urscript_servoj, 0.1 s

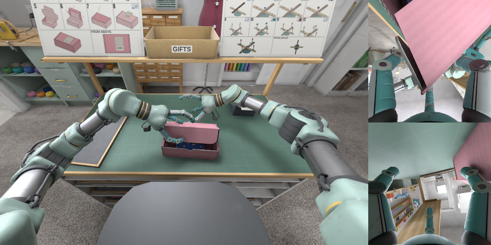R joints 74 26 -85 58 -55 61 38, 642 -18 75, 9 88 -47, -68 40 62, 134, tips 0 -75 147, 65 38 147, -64 37 147. L joints 54 35 -48 115 -113 77 71, 462 2 147, 7 -82 -57, 89 31 -34, 82, tips 0 49 147, 43 -26 147, -42 -25 147. Torso joints 253. Base. Head 0 46. Camera 106 0 544, 69 0 -72, 0 -100 0
servoj([1.2907, 0.4465, -1.4887, 1.0050, -0.9653, 1.0566, 0.6587]) # right
rq_move(15) # right
set_thumb([0.000, -0.075, 0.147]) # right
set_index([0.065, 0.038, 0.147]) # right
set_middle([-0.064, 0.037, 0.147]) # right
servoj([0.9424, 0.6131, -0.8463, 1.9987, -1.9720, 1.3377, 1.2427]) # left
rq_move(107) # left
set_thumb([0.000, 0.049, 0.147]) # left
set_index([0.043, -0.026, 0.147]) # left
set_middle([-0.042, -0.025, 0.147]) # left
set_torso([0.253])
set_base([0.000, 0.000, 0.0000])
set_head([0.0008, 0.8030])

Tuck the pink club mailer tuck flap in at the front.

servoj([1.2907, 0.4456, -1.4886, 1.0025, -0.9651, 1.0581, 0.6574]) # right
rq_move(16) # right
set_index([0.065, 0.037, 0.147]) # right
set_middle([-0.065, 0.037, 0.146]) # right
servoj([0.8729, 0.6305, -0.8705, 2.1315, -2.1926, 1.2574, 1.3786]) # left
rq_move(99) # left
set_thumb([0.000, 0.052, 0.147]) # left
set_index([0.045, -0.024, 0.147]) # left
set_middle([-0.044, -0.025, 0.147]) # left
set_base([0.000, 0.000, -0.0001])
